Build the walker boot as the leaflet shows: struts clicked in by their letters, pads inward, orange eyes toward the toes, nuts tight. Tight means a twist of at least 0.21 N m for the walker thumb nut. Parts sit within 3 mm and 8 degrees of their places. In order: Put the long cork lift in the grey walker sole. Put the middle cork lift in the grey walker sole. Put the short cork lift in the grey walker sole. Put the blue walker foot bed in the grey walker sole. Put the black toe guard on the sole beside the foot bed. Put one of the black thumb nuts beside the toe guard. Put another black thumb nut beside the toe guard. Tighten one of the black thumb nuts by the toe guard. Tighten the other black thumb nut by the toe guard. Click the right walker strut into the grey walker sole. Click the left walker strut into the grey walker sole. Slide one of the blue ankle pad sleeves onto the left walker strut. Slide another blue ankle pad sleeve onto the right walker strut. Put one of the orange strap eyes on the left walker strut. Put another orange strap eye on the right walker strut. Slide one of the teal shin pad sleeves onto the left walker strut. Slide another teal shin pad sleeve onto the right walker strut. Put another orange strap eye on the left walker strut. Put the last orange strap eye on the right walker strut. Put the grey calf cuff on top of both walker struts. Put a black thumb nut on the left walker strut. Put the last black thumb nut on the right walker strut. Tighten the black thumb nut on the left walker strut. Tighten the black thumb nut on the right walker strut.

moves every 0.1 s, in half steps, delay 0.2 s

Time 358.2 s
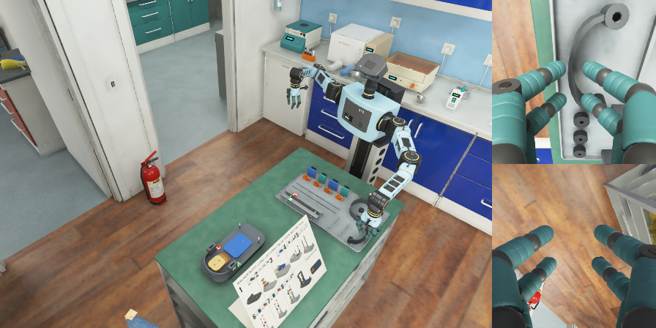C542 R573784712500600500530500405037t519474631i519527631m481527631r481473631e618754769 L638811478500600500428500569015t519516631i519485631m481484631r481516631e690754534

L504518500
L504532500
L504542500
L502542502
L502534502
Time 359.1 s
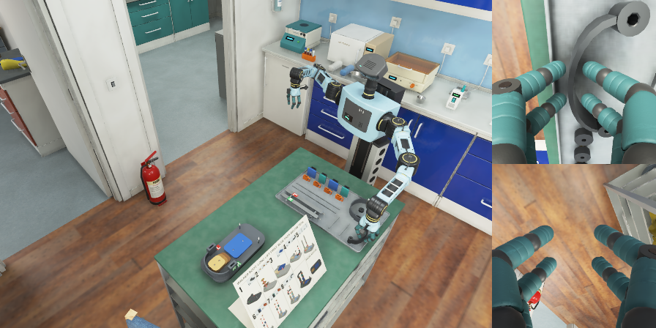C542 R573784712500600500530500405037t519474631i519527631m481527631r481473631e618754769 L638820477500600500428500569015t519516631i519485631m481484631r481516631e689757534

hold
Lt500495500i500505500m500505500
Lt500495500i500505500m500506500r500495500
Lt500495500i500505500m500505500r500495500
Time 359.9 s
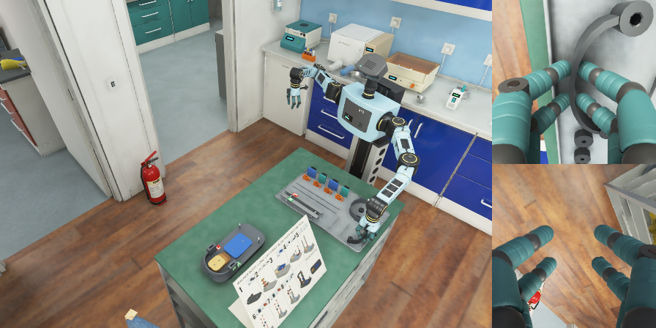C542 R573784712500600500530500405037t519474631i519527631m481527631r481473631e618754769 L638820478500600500428500569003t519509632i519490632m481490632r481510632e689757534

Lt500477486i500534475m500534475r500466475
L502496502i500534476m500533476r500467477
L502488502
L502474500
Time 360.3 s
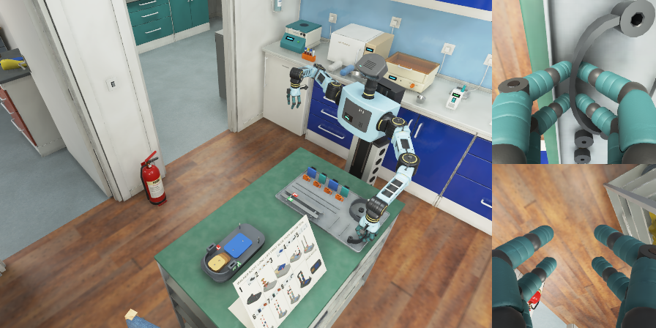C542 R573784712500600500530500405037t519474631i519527631m481527631r481473631e618754769 L638820477500600500428500569000t518507630i519492631m481493631r481508630e689757534

L502450500
L502426502
L502400502
L502384502e494452502
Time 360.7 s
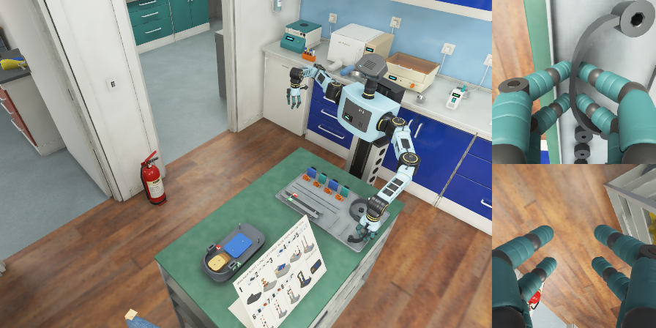C542 R573784712500600500530500405037t519474631i519527631m481527631r481473631e618754769 L638817477500600500428500569000t518507630i519492631m481493631r481508630e689756534

L500380502
L500388502
L500412504
L502438502
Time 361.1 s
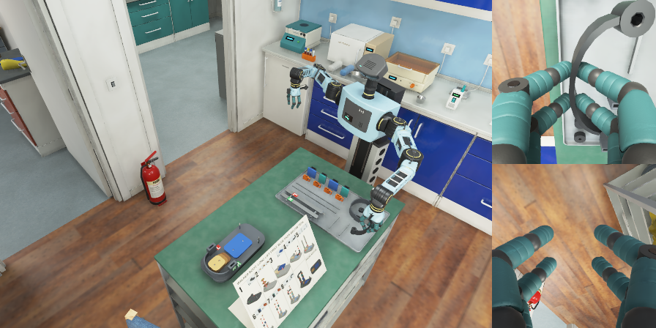C542 R573784712500600500530500405037t519474631i519527631m481527631r481473631e618754769 L638798477500600500428500569000t518507630i519492631m481493631r481508630e689747535

L502466502
hold
L502494502
hold
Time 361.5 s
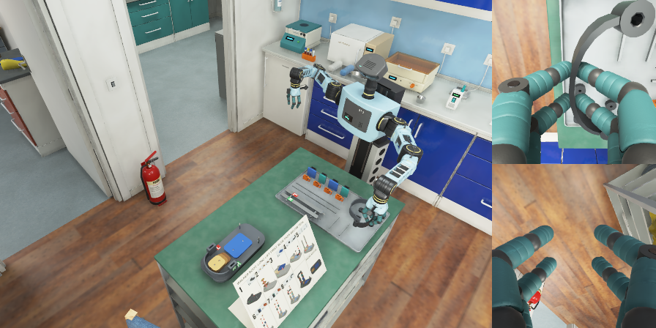C542 R573784712500600500530500405037t519474631i519527631m481527631r481473631e618754769 L638788477500600500428500569000t518507630i519492631m481493631r481508630e687744535

hold
B500498502
B500491506
B500482513
B499472520
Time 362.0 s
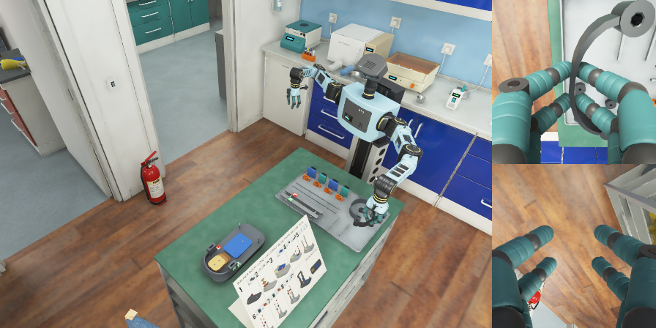C542 R573784712500600500530500405037t519474631i519527631m481527631r481473631e617754769 L638788477500600500427500569000t518507630i519492631m481493631r481508630e687744535

Lt500479488r500467476 B499463527
B499454533
B500446538
B500440543
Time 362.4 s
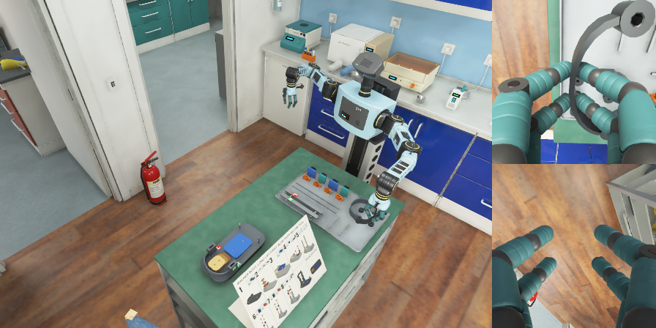C542 R564784716500600500536500407037t519474631i519527631m481527631r481473631e601754777 L644788486500600500423500564000t518507630i519492631m481493631r481508630e689744549

B501435547
B501432549
B501430551
B501429551
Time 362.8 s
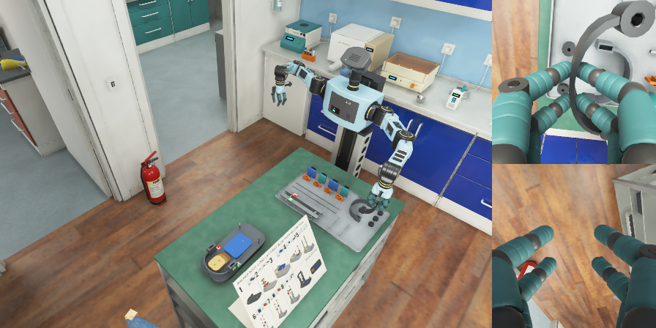C542 R547784721500600500546500411037t519474631i519527631m481527631r481473631e580754784 L651788501500600500417500556000t518507630i519492631m481493631r481508630e689744566

B501430551
B501432549
B500436546
B500441542
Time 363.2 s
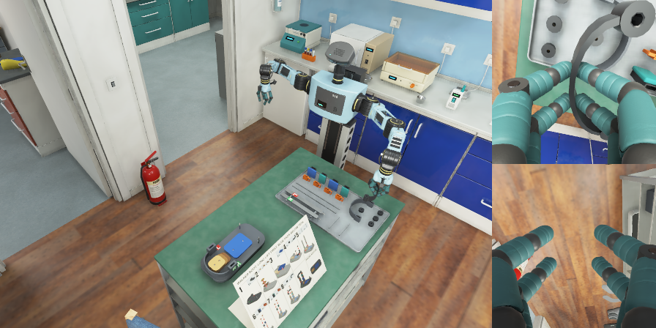C542 R523784725500600500558500419037t519474631i519527631m481527631r481473631e547754792 L658787522500600500410500543000t518507630i519492631m481493631r481508630e686744592

B500448538
B500456533
B500464526
B500473519
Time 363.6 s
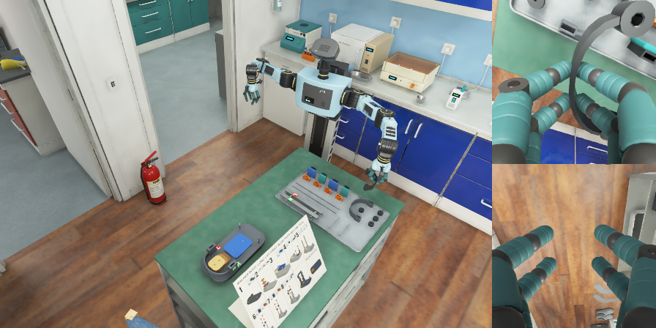C542 R502784725500600500568500427037t519474631i519527631m481527631r481473631e519754795 L661787541500600500405500532000t518507630i519492631m481493631r481508630e681744613

B499483512
B499492506
B502493504
B505485507
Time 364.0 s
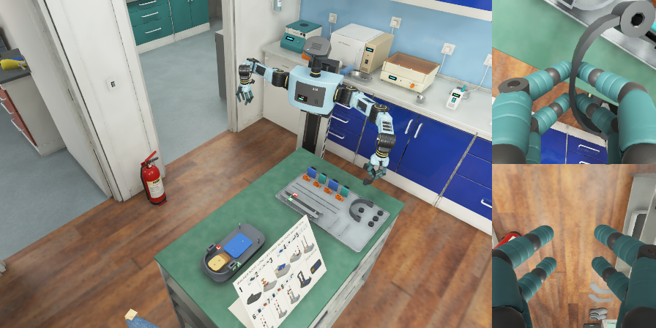C542 R492784724500600500572500431037t519474631i519527631m481527631r481473631e504754795 L662787550500600500403500526000t518507630i519492631m481493631r481508630e678744624

B509473513
B512462518
B516453523
B518445527
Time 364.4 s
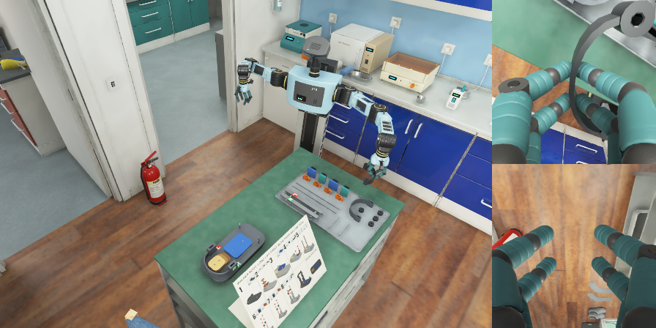C542 R489783722499600500574501432037t519474631i519527631m481527631r481473631e497754794 L662788551499600500403499524000t518507630i519492631m481493631r481508630e674744626

B521439530
B522435532
B523433532
B522434532
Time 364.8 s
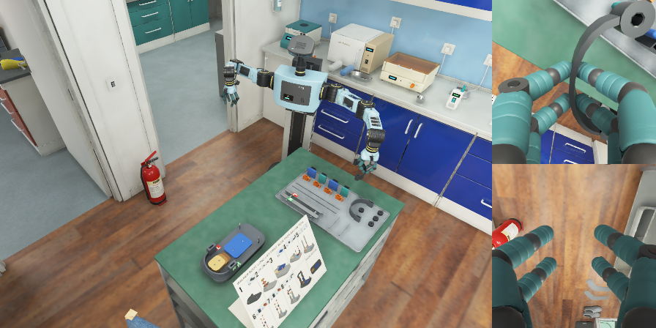C542 R463784717500600500579500439037t519474631i519527631m481527631r481473631e462754788 L649788561500600500401500515000t518507630i519492631m481493631r481508630e654744637

B522437531
B520441529
B518447526
B514456522
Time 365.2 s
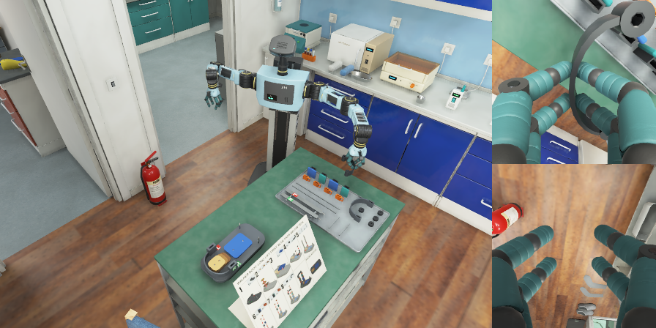C542 R439784709500600500584500445037t519474631i519527631m481527631r481473631e438754781 L638787569500600500400500508000t518507630i519492631m481493631r481508630e640744644

B511466517
B507476511
Lt501480489m500533475r500467475 B504488506
B504496503
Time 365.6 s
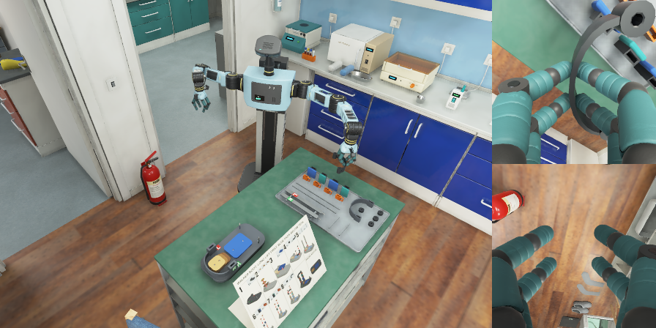C542 R421784701500600500587500451037t519474631i519527631m481527631r481473631e416754773 L628787574500600500400500501000t518507630i519492631m481493631r481508630e626744650

B508497503
B515493505
B523489507
B531486510
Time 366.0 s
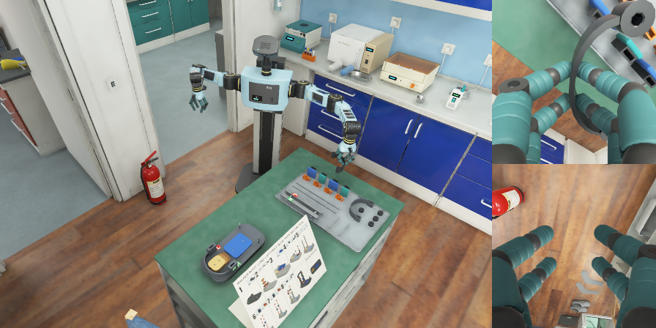C542 R419783698500600500588500452037t519474631i519527631m481527631r481473631e410754768 L628788574500600500400500499000t519508630i519492631m481493631r481508630e622744649

B538483513
B544481515
B550479517
B554477518
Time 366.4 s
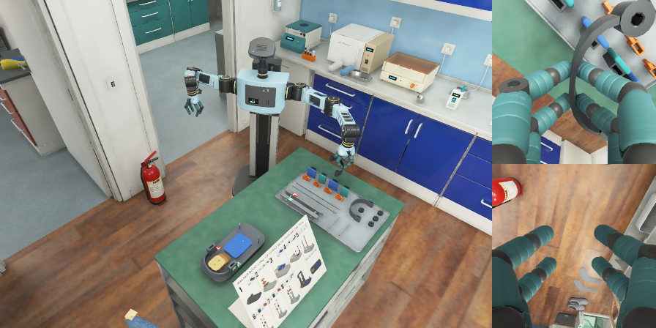C542 R410784683500600500589500455037t519474631i519527631m481527631r481473631e399754751 L623787565500600500400500496000t519508630i519492631m481493631r481508630e615744639

B558475520
B561473521
B564472522
B565472522
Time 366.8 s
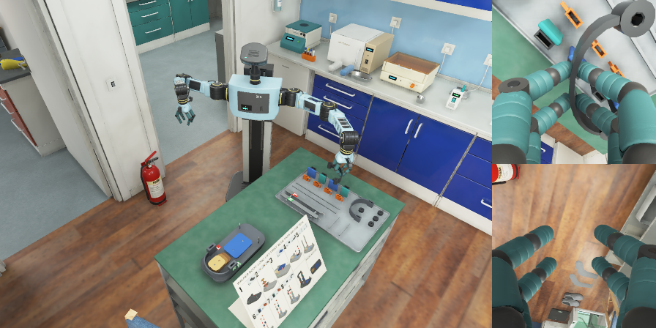C542 R401784661500600500591500459037t519474631i519527631m481527631r481473631e387754731 L619788553500600500400500492000t519508630i519492631m481493631r481508630e608744628

B565472522
B564473521
B562473521
B559474520
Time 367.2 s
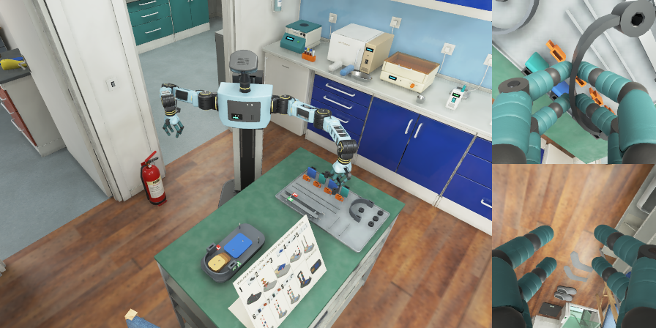C542 R388784629500600500594500465037t519474631i519527631m481527631r481473631e371754700 L612788535500600500401500486000t519508630i519492631m481493631r481508630e598744610

B555476519
B551478517
B545480515
B539483514
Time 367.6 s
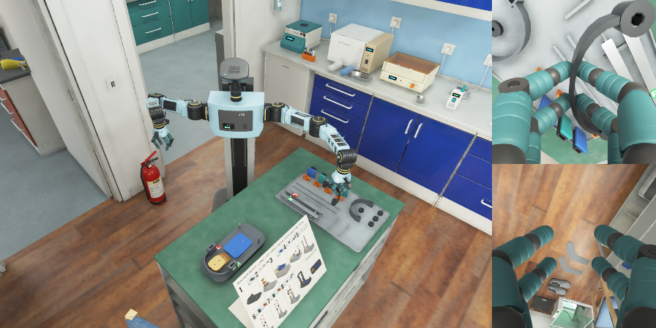C542 R379784600500600500595500470037t519474631i519527631m481527631r481473631e358754669 L608787519500600500402500480000t519508630i519492631m481493631r481508630e589744593

B533486511
B526489509
B518492506
B510495504
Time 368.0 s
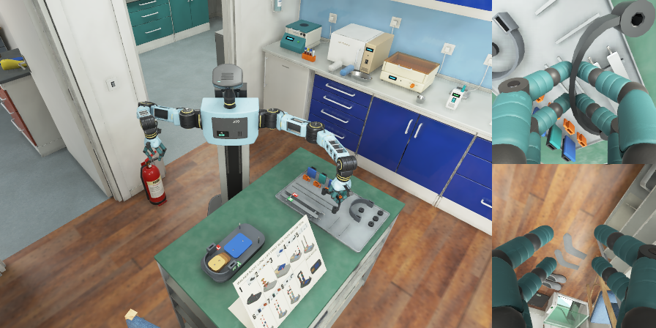C542 R373784578500600500597500474037t519474631i519527631m481527631r481473631e348754645 L605787507500600500403500476000t519508630i519492631m481493631r481508630e583744579

hold
hold
hold
hold
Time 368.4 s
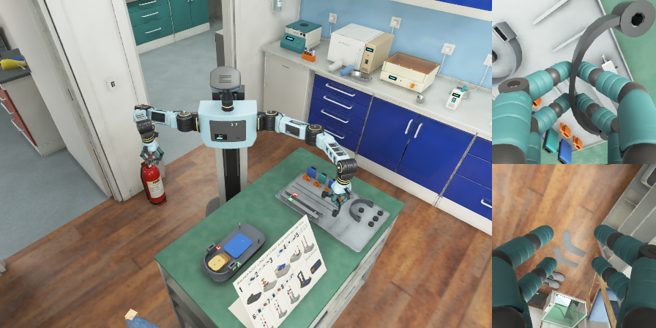C542 R372784573500600500597500475037t519474631i519527631m481527631r481473631e347754642 L605787504500600500403500475000t519508630i519492631m481493631r481508630e583744577

hold
hold
hold
hold
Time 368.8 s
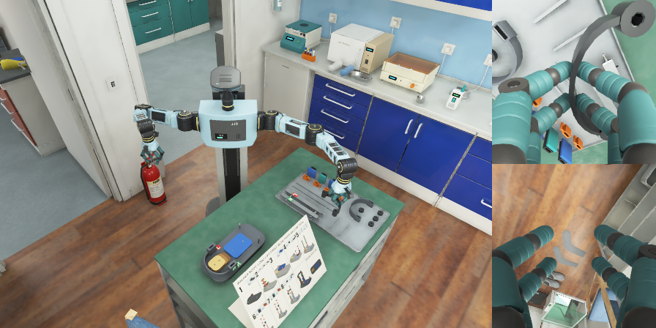C542 R372784573500600500597500475037t519474631i519527631m481527631r481473631e347754641 L605788505500600500403500475000t519508630i519492631m481493631r481508630e582744577

hold
hold
hold
L496486502
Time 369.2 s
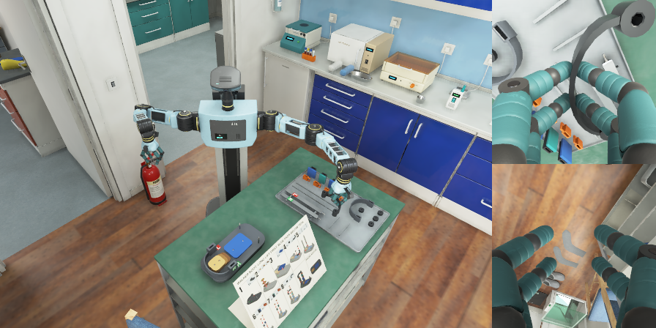C542 R372784574500600500597500475037t519474631i519527631m481527631r481473631e347754641 L605787505500600500403500475000t519508630i519492631m481493631r481508630e582744577

L488474501500498500500
L462464496500494500500
L430464489500488500500
L397478481500482500500
L375494476500478500500
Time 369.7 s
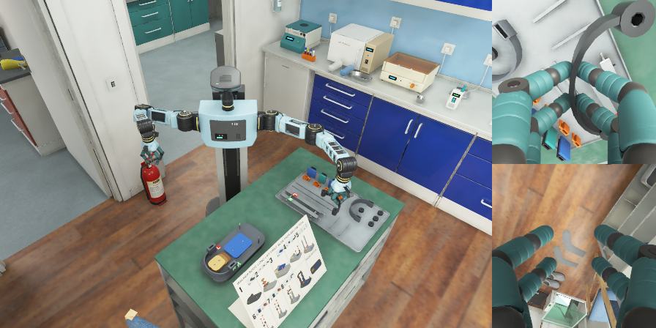C542 R372784574500600500597500475037t519474631i519527631m481527631r481473631e347754641 L602784504500600500404500473000t519508630i519492631m481493631r481508630e582742577

L363508476500478500500
L359514475500476500500
L357514475500476500500
L357516475500476502500
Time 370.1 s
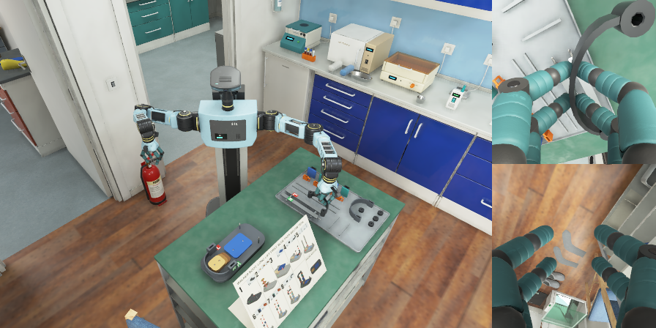C542 R372784574500600500597500475037t519474631i519527631m481527631r481473631e347754641 L583783500501600500407501462000t519508630i519492631m481493631r481508630e580743575

L357516475500476502500t500481490m500534475r500466475
L357516475500476502500
L359516473500476502500
L359516473500476500500
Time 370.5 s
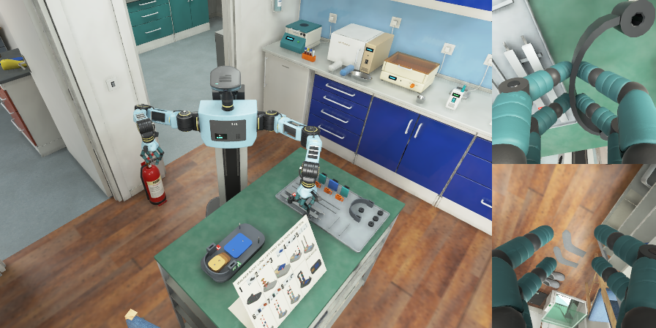C542 R372784574500600500597500475037t519474631i519527631m481527631r481473631e347754641 L562785496501600500413501451000t519508630i519492631m481493631r481508630e575743570

L359516475500476500500e418496450
L359516475500476500500
L359516475500476502500
L363520476500478502500
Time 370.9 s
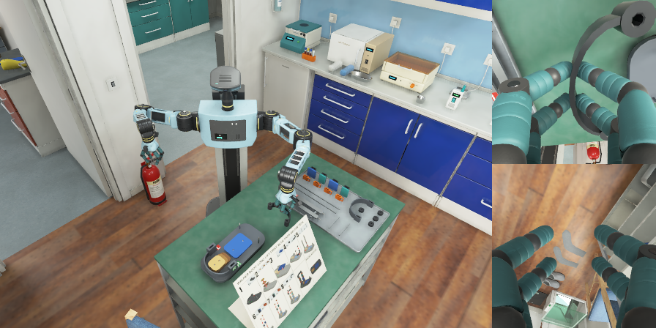C542 R372784574500600500597500475037t519474631i519527631m481527631r481473631e347754641 L536788490501600501421502438000t519508630i519492631m481493631r481508630e561743560

L377532478500480502500
L397544481498482500500
L430548489498488500500
L462544494
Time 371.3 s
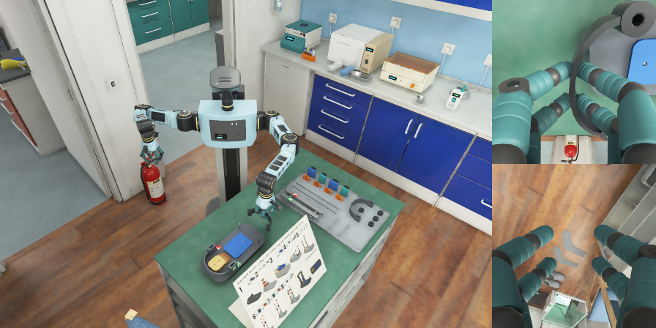C542 R372784574500600500597500475037t519474631i519527631m481527631r481473631e347754641 L514792486501600502430502429000t518508630i519492631m481493631r481508630e544745554

L488528499
hold
hold
hold
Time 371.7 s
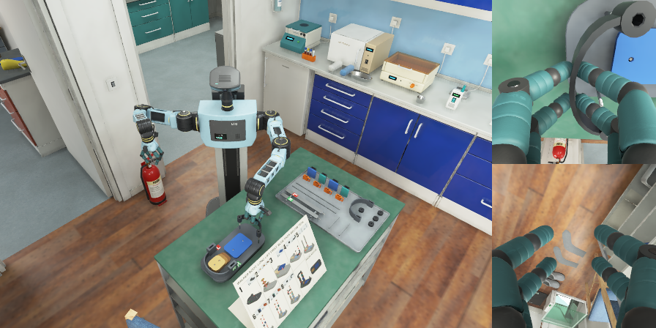C542 R372784574500600500597500475037t519474631i519527631m481527631r481473631e347754641 L507799484501600502433502426000t518508630i519492631m481493631r481508630e539747553

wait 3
L504498502
hold
L504498502
hold
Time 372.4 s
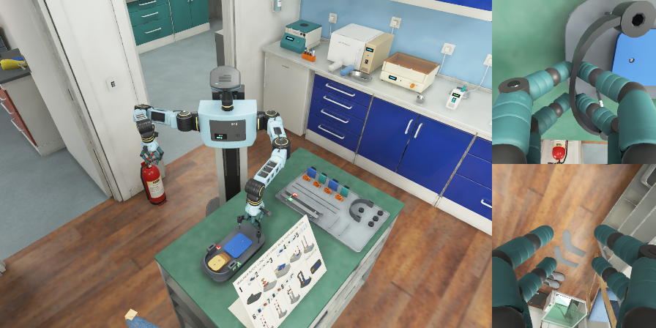C542 R372784574500600500597500475037t519474631i519527631m481527631r481473631e347754641 L507799484501600501433502426000t518508630i519492631m481493631r481508630e540747553

hold
L504502504500498500500
L502506506
L502508506498498500500
L502510506498498500500
L502512504
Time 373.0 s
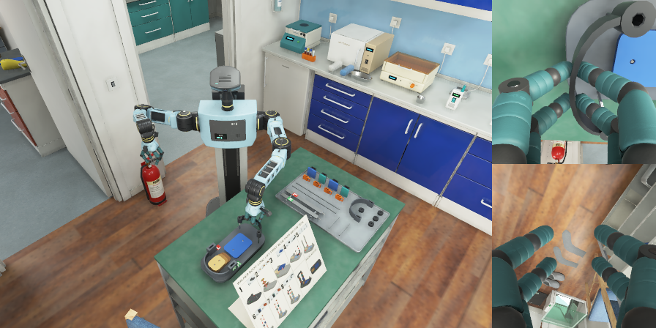C542 R372784574500600500597500475037t519474631i519527631m481527631r481473631e347754641 L507800485501600501433502426000t518508630i519492631m481493631r481508630e540748553

L502518504
L502522504
L502522504
L502516504
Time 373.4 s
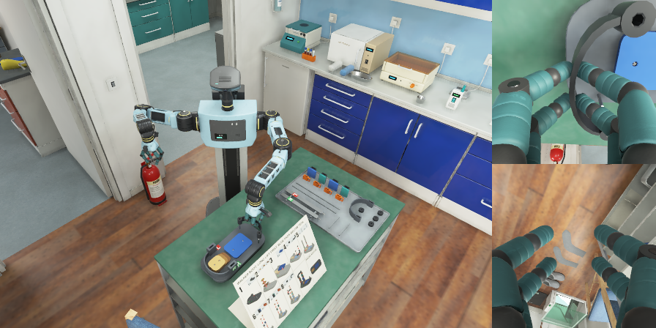C542 R372784574500600500597500475037t519474631i519527631m481527631r481473631e347754641 L507803485501600501434501425000t518508630i519492631m481493631r481508630e541749553

hold
hold
hold
L502508502
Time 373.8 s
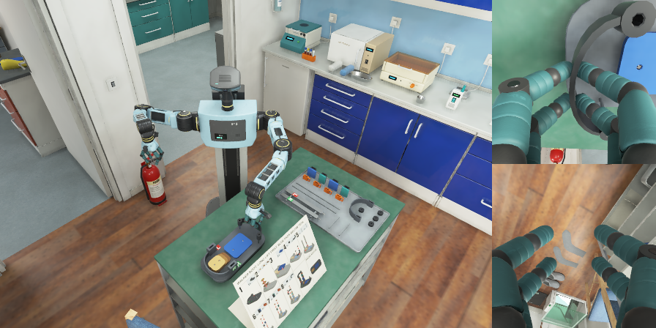C542 R372784574500600500597500475037t519474631i519527631m481527631r481473631e347754641 L507805485501600501434501425000t518508630i519492630m481493631r481508630e542750553

L502518502
L502534502
L502542502
L502542502
L502534502t500485493i500526483m500527482r500473482
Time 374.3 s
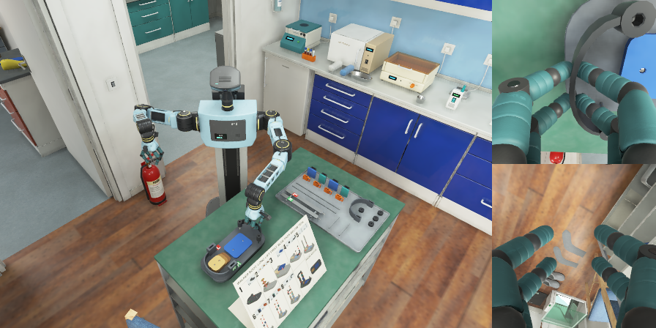C542 R372784574500600500597500475037t519474631i519527631m481527631r481473631e347754641 L507810485501600501434501425000t518508630i519492630m481493631r481508630e541752553

Lt500495498i500510496m500510495r500490495
Lt500501500i500499500m500499500r500501500
L502502502t500503500i500497500m500497500r500503500
Lt500505500i500495500m500495500r500505500
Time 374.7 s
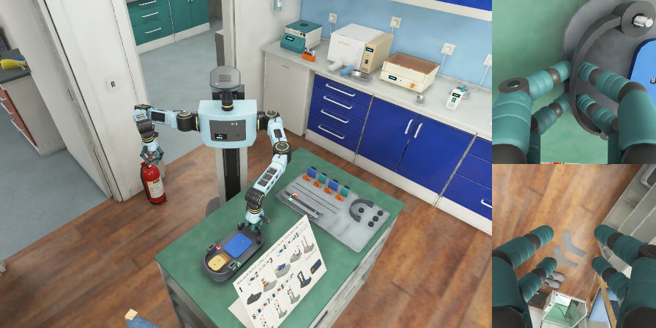C542 R372784574500600500597500475037t519474631i519527631m481527631r481473631e347754641 L507814485501600501434501425001t518509630i519492631m481492631r481509630e541754553

Lt500509500i500491500m500491500r500508500
Li500492500m500491500r500508500
Lt500504500i500495500m500494500r500505500
Lm500498500
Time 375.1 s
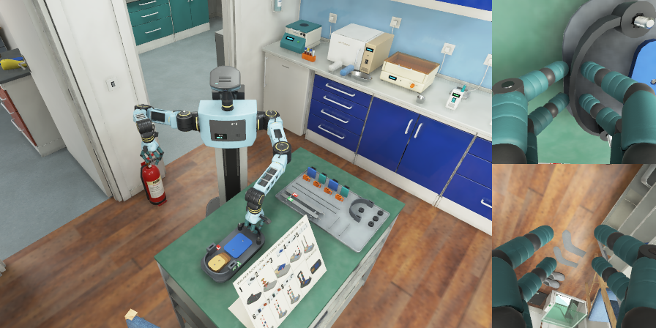C542 R372784574500600500597500475037t519474631i519527631m481527631r481473631e347754641 L507814485501600501434501425014t518515631i519485631m481486631r481515631e541754553

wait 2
L502484502
L504468504t500507500i500493500m500493500r500507500
L514440507
L532424509498498498500
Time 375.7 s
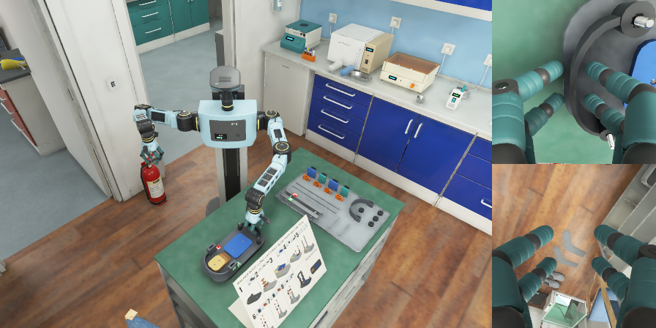C542 R372784574500600500597500475037t519474631i519527631m481527631r481473631e347754641 L507814485501600501434501425019t518518631i519482631m481482631r481518631e541754553

L569430519496496496500
L605454527492494492500
L633480534490494490500
L644496537490494490500
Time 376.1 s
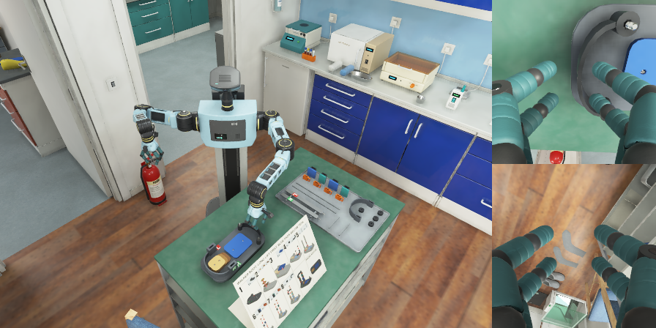C542 R371784574500600500597500475037t519474631i519527631m481527631r481473631e347754642 L513802486503600499435501424033t518525631i519476631m481475631r481525631e551748555

L646502537492492490500
L646504537493492488500
L644506537493492488500
L644506537493494488500
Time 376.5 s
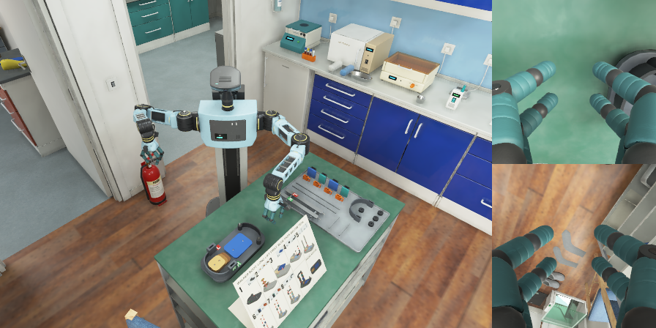C542 R372784574500600500597500475037t519474631i519527631m481527631r481473631e347754642 L536801492509599493438500422033t518525631i519475631m481475631r481525631e569747564

L644506537493494488500e571498567
L644504537493492488500
L644504537493492488500
L642504537491492488500
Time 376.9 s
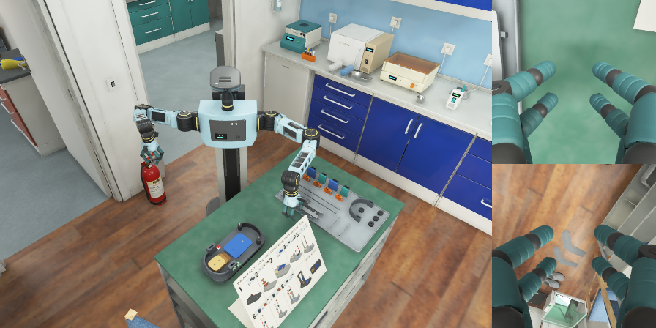C542 R372784574500600500597500475037t519474631i519527631m481527631r481473631e347754641 L560802497516598489440500420033t518525631i519475631m481475631r481525631e582747576

L642504537491492486500
L642504537491492486500
L643504535493492486500
L643504535493494486500
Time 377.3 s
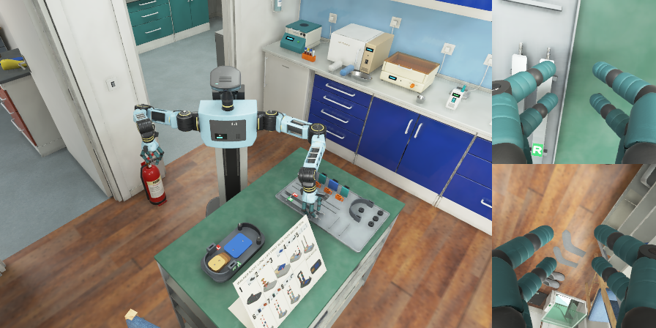C542 R372784574500600500597500475037t519474631i519527631m481527631r481473631e347754641 L580803502522596485444500417033t518525631i519475631m481475631r481525631e588748584

L643504535493494486500
L642504537491492486500
L642504537491492488500
L642504537491492486500
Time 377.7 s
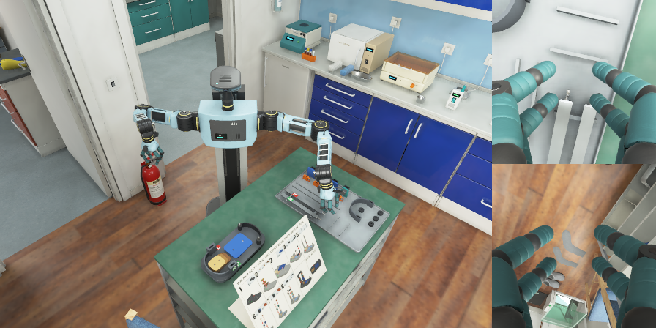C542 R372784574500600500597500475037t519474631i519527631m481527631r481473631e347754641 L607804508530593482447500415033t518525631i519475631m481475631r481525631e594751596

L642506537493492486500
L641508535493494486500
L629520532493494488500
L611534527493494488500
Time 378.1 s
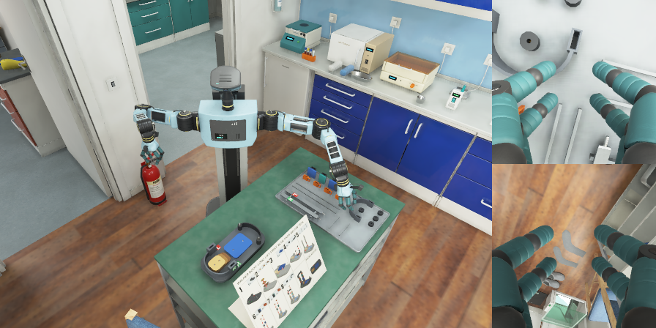C542 R372784574500600500597500475037t519474631i519527631m481527631r481473631e347754641 L628805513537591479451500413033t518525631i519475631m481475631r481525631e596752601

L575540519
L541540512496498494500
L516526505
hold
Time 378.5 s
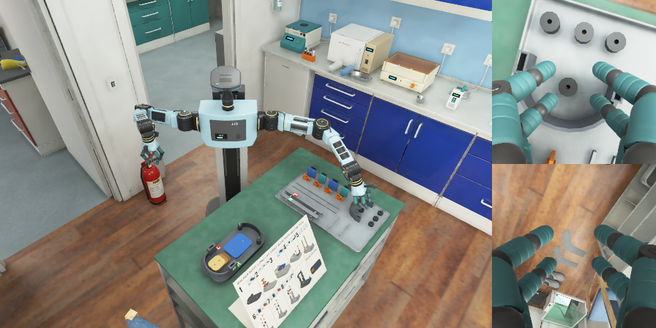C542 R372784574500600500597500475037t519474631i519527631m481527631r481473631e347754641 L647809518543588478454500411033t518525631i519475631m481475631r481525631e596753602

hold
hold
hold
hold
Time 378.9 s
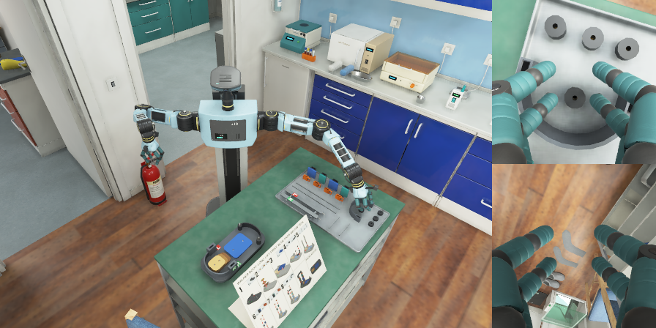C542 R372784574500600500597500475037t519474631i519527631m481527631r481473631e347754641 L649813519544587477454500411033t518525631i519475631m481475631r481525631e596754601

hold
L496498500
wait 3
L498500502
hold
